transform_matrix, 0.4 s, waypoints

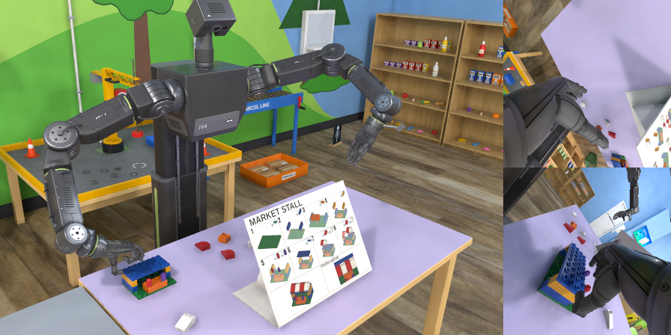R 279 -440 72, 26 30 -92, 9 94 33, 35, tips 13 7 93, 13 72 95, 5 37 62, -8 34 56, -18 33 50. L 496 309 301, 2 -80 -60, 53 -50 69, 81, tips 13 10 103, 18 -89 104, 3 -90 105, -11 -90 102, -24 -88 86. Base. Camera 1355 -1004 865, -67 64 -37, 68 73 3
right matrix: -0.961 0.085 0.262 0.279 0.165 0.939 0.302 -0.440 -0.220 0.333 -0.917 0.072; gripper: 0.035; thumb: 0.013 0.007 0.093; index: 0.013 0.072 0.095; middle: 0.005 0.037 0.062; ring: -0.008 0.034 0.056; little: -0.018 0.033 0.050
left matrix: 0.850 0.526 0.020 0.496 0.329 -0.500 -0.801 0.309 -0.412 0.688 -0.598 0.301; gripper: 0.081; thumb: 0.013 0.010 0.103; index: 0.018 -0.089 0.104; middle: 0.003 -0.090 0.105; ring: -0.011 -0.090 0.102; little: -0.024 -0.088 0.086
base: 0.000 0.000 0.000

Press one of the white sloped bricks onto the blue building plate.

right matrix: -0.873 0.414 0.258 0.295 0.468 0.859 0.206 -0.438 -0.137 0.301 -0.944 0.089; index: 0.013 0.072 0.094
left matrix: 0.850 0.526 0.020 0.496 0.328 -0.500 -0.801 0.309 -0.412 0.688 -0.598 0.301; middle: 0.003 -0.089 0.105
